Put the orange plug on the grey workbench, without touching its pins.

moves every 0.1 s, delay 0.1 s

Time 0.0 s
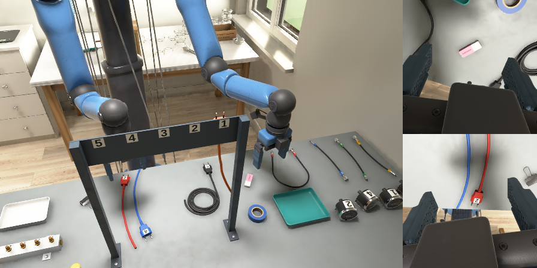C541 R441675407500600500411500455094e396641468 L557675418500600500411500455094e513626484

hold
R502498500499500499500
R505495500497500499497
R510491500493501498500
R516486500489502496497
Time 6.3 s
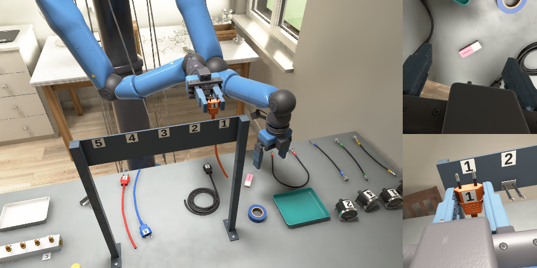C541 R508607400523500403403500477034e422636472 L557675418500600500411500455094e513626484

hold
R497503502502500500500
R495508504504500500500
R492516507508501501500
R488522510512502502500
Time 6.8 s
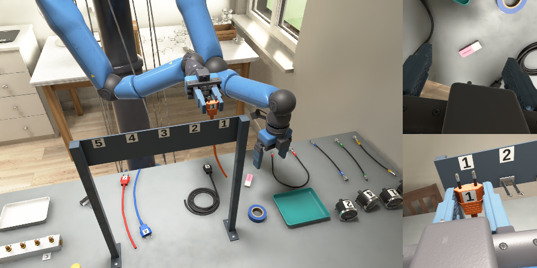C541 R507609401523503403403501477034e421636472 L557675418500600500411500455094e513626484

R485527513515502502500
R483530514517503502500
R483531514518503502500
R483531514518503502500
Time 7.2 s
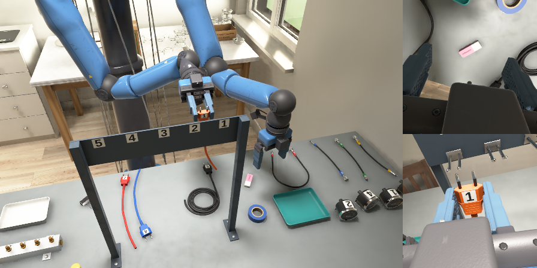C541 R501621406519525405402502481034e417637474 L557675418500600500411500455094e513626484

R483531514517502502500
R484532513517502501500
R484532510518503502500
R484532508518503502500
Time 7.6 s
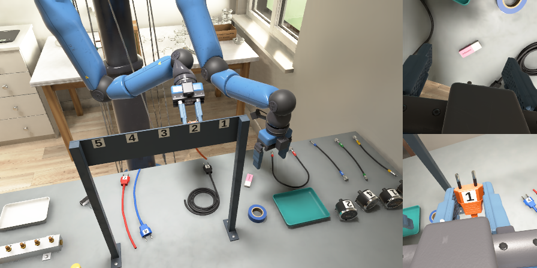C541 R494635412515550415401505485034e413639475 L557675418500600500411500455094e513626484

R485532506518502502500
R485533503517502502500
R486533500517502502500
R486534498518502502500
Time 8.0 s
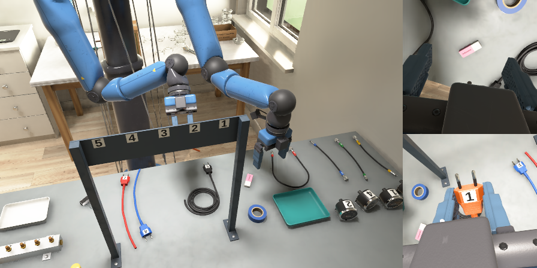C541 R487650415511571431401505490034e409640474 L557675418500600500411500455094e513626484

R487534494518503502500
R487535490517503502500
R488536485517502501500
R489537481517502501500
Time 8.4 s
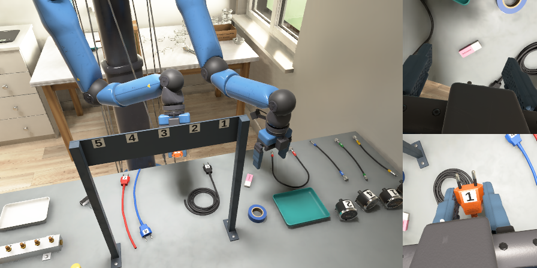C541 R481665412506587452400504495034e408640470 L557675418500600500411500455094e513626484

R490537478517502502500
R491536476517502502500
R491537475517502501500
R491538475517502501500
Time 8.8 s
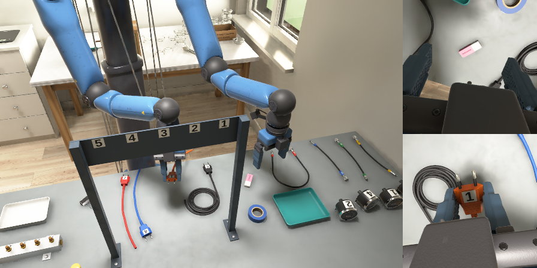C541 R476682403502597477400502499034e411638463 L557675418500600500411500455094e513626484

R493539475514502501500
R495541477511501501500
R498541483
R501538488501500500500
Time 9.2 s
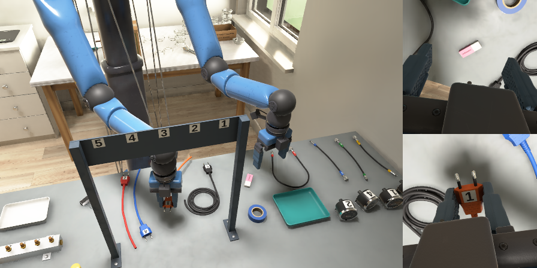C541 R473701392500600499400500502034e418632449 L557675418500600500411500455094e513626484

R502531494
R501523499
R500514501499500500500
R500507501499500500520
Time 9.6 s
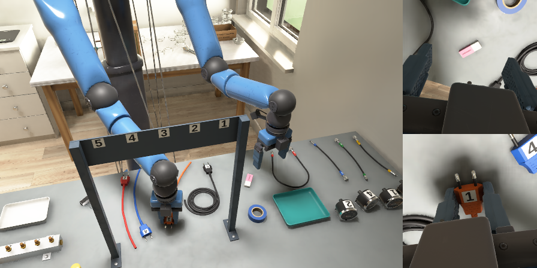C541 R473715388500600501400500502034e422627442 L557675418500600500411500455094e513626484

hold
R500500500500500500500
hold
hold
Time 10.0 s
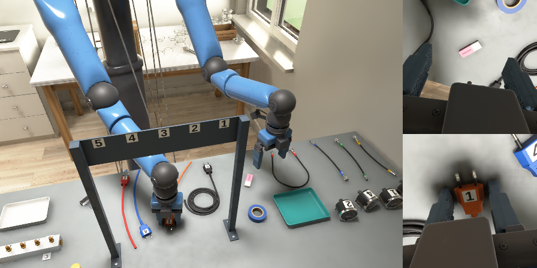C541 R473717388500600500400500503054e423627442 L557675418500600500411500455094e513626484

hold
hold
R500500501
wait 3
R500493500
R500485500500500500505
